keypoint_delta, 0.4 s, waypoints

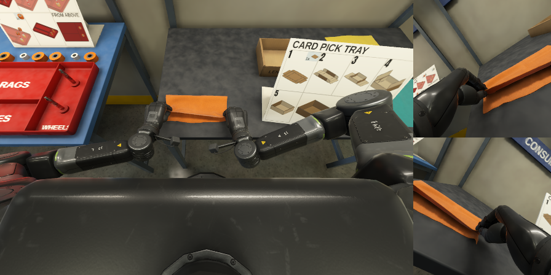R 84 543 324, -12 82 56, -3 -57 82, 0, tips 15 53 121, 23 53 127, 4 50 126, -13 47 122, -27 49 109. L -162 542 349, 12 81 57, -2 58 -82, 0, tips 17 -48 123, 23 -55 127, 5 -50 126, -13 -47 122, -28 -49 110. Base. Head 0 66. Camera 572, 0 92 39, 100 0 0

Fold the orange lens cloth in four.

R500503489501502498501496505t501495500i497495497m500501497r500506500l500506500 L501503491498500499498501499t499499498i498505497m499499498r500492500l500494500 B500500500 E501498
